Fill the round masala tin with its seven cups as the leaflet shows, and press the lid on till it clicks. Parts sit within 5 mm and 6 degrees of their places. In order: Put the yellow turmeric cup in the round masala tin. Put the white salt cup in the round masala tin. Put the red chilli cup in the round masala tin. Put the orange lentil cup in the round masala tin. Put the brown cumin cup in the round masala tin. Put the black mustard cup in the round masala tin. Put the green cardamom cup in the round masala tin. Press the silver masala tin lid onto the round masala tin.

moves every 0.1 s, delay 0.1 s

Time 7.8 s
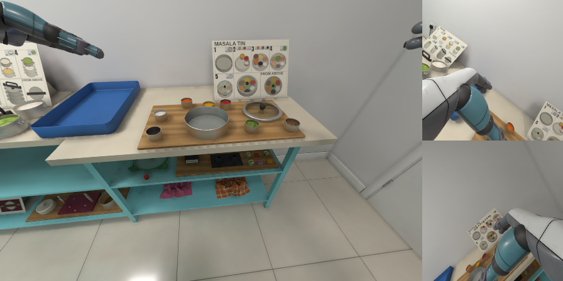C541 R583510313421532553554495584119t521486652i530630654m506630655e660578198 L428519353560548564572502431119t521513652i530370654m506370654e338573268

hold
Li499500500m500502500
Li497500500m500524498
Li494500500m500554482
Li493500499m502567454
Lm503549448
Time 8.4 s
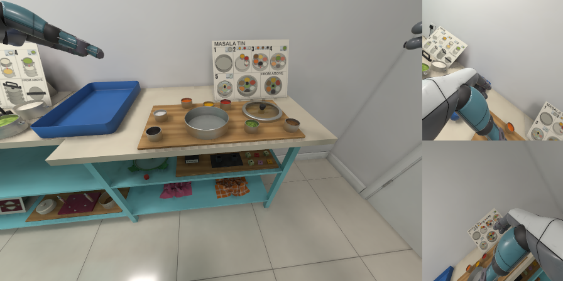C541 R583510313421532552554495584119t521486652i530630654m506630655e660578198 L428519353560548564572502431090t521514652i523373654m507434624e338573268

Lm502522462
hold
Lm500502492
Li499501500m500501494
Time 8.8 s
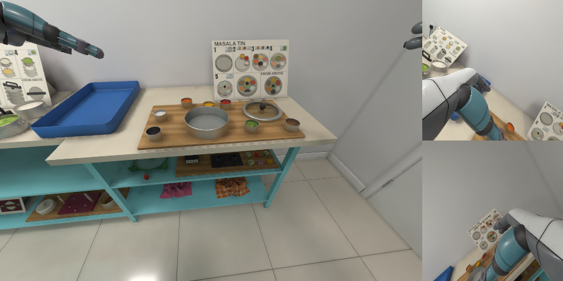C541 R583510313421532552554495584119t521486652i530630654m506630655e660578198 L428519353560548564572502431084t521514652i522375654m508445597e338573268

Lt500497501i499504500
L500500501t500493501i500507500
Lt500490501i500507499
Lt500489501i500507499
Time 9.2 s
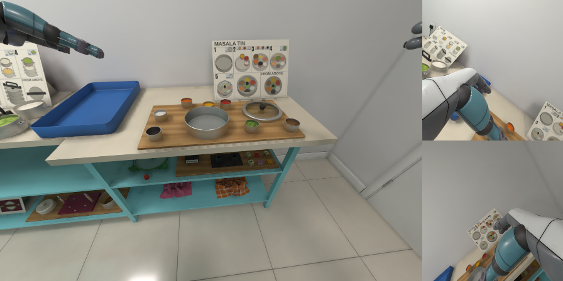C541 R583510313421532552554495584119t521486652i530630654m506630655e660578198 L428519353560548564572502431072t522507653i522384655m508446593e338573268

L500499500t500490500i500507499
Lt500489500i500508500
Lt500489500i500505500
Lt500490500i500505500
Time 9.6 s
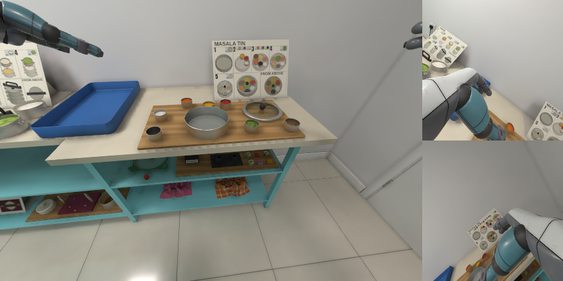C541 R583510313421532552554495584119t521486652i530630654m506630655e660578198 L428518353560548564572502431054t522494653i522393655m508446593e338573268

Lt500496500i500504500
Lt500497500
Li500503500
L500501501499500500500t500490500i501511500m500500497
L501503503499501501500t500499500i500501500m500499500
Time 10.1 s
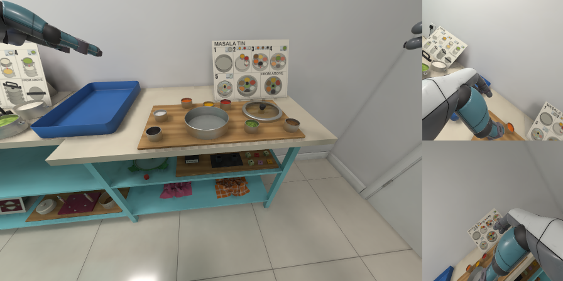C541 R583510313421532552554495584119t521486652i530630654m506630655e660578198 L428518353560548564572502431046t522488653i522397655m508446593e338573268

L503504505498502501500i500498500e501501503
L504506506498503501500i499494500m500500502e503503504
L505507508497505502500e504505506
L507508509497506502500e504504506
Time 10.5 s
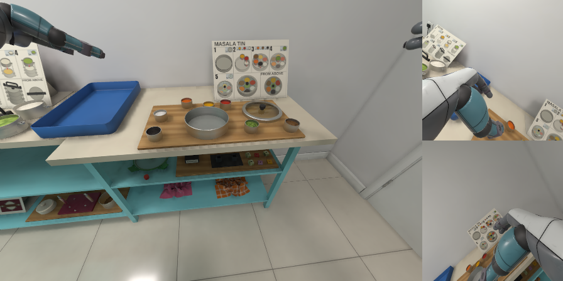C541 R583510313421532552554495584119t521486652i530630654m506630655e660578198 L429521355561551561570501429045t522487653i522398655m508445593e339574270

L508509510497506502500e505505508
L509511511496507503500e506505510
L511513513496508503500e508506511
L513513515496509503500e507505511
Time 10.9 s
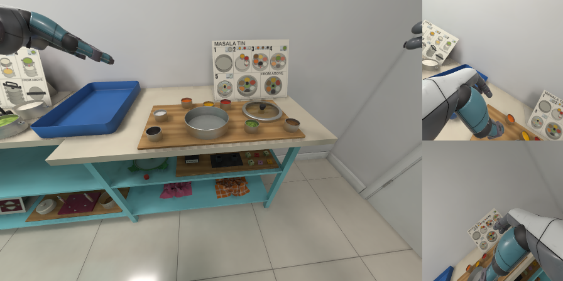C541 R583510313421532553554495584119t521486652i530630654m506630655e660578198 L434526360565557550562499422046t522487653i521397655m508446593e341575274

L515514515496510504500e508505513
L516515515495512504500e509505514
L518516516495513504500e509506515
L520517516496513504500e511506516
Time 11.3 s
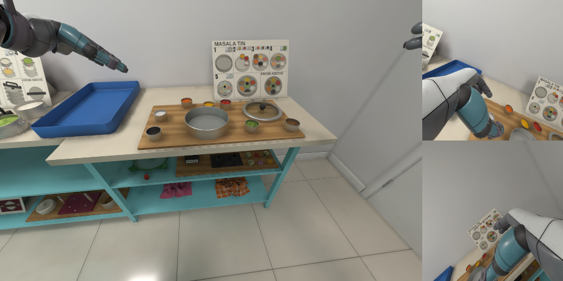C541 R583510313421532553554495584119t521486652i530630654m506630655e660578198 L440532366568564535549497413046t522487653i521397655m508446593e344576279

L522517517497514504500e512505517
L524517517497515504500e512504518
L526518516497516504500
L528518516497516504500
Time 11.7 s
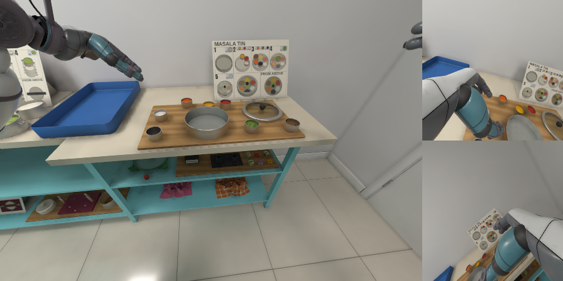C541 R583510313421532553554495584119t521486652i530630654m506630655e660578198 L449539371569570520532495406046t522487653i521397655m508446593e349578287

L529517516498516504500e514500520
L530518516499517504500e514497520
L531517515499517504500e513495520
L532517515499517504500e515495522
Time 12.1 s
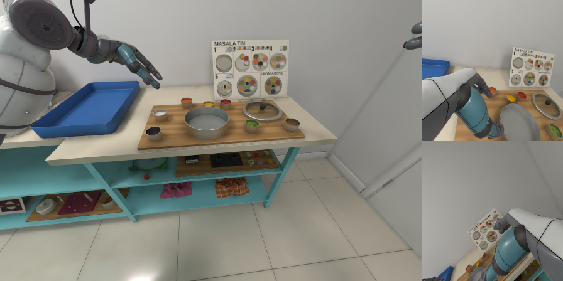C541 R583510313421532552554495584119t521486652i530630654m506630655e660578198 L461546376566575501510493401046t522487653i521397655m508446593e355577296

L533516515500517504500e515493522
L532516514501518504500e515492521
L532516513502517504500e516492521
L531515513502516504500e515489520
